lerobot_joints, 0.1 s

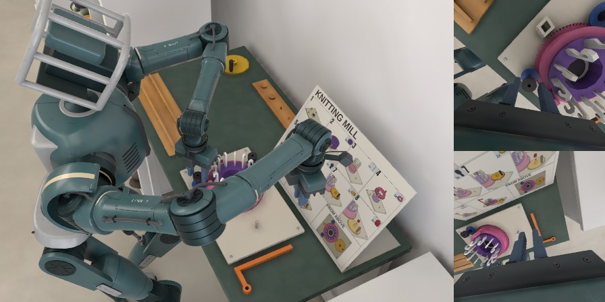R joints 119 27 -114 75 -63 89 27, 537 -170 221, 0 0 -100, 25 -97 0, 14. L joints 97 21 -100 127 -89 81 163, 284 32 71, 0 0 -100, 84 -54 0, 37. Torso joints 320. Base. Camera 334 -840 1143, 3 67 -74, 100 -4 0
{"right_j1.pos": 119.4, "right_j2.pos": 27.5, "right_j3.pos": -113.9, "right_j4.pos": 74.8, "right_j5.pos": -62.5, "right_j6.pos": 88.6, "right_j7.pos": 26.8, "right_grip.pos": 13, "left_j1.pos": 96.9, "left_j2.pos": 21.1, "left_j3.pos": -99.5, "left_j4.pos": 127.4, "left_j5.pos": -89.2, "left_j6.pos": 80.6, "left_j7.pos": 163.1, "left_grip.pos": 33, "t1.pos": 320.5, "forward.pos": 0.0, "left.pos": 0.0, "turn_left.pos": 0.0}

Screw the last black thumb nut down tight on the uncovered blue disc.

{"right_j1.pos": 119.4, "right_j2.pos": 27.5, "right_j3.pos": -113.9, "right_j4.pos": 74.7, "right_j5.pos": -62.5, "right_j6.pos": 88.6, "right_j7.pos": 26.8, "right_grip.pos": 13, "left_j1.pos": 97.0, "left_j2.pos": 21.0, "left_j3.pos": -99.6, "left_j4.pos": 127.4, "left_j5.pos": -89.2, "left_j6.pos": 80.6, "left_j7.pos": 163.9, "left_grip.pos": 33, "t1.pos": 320.5, "forward.pos": -0.1, "left.pos": -0.1, "turn_left.pos": 0.0}
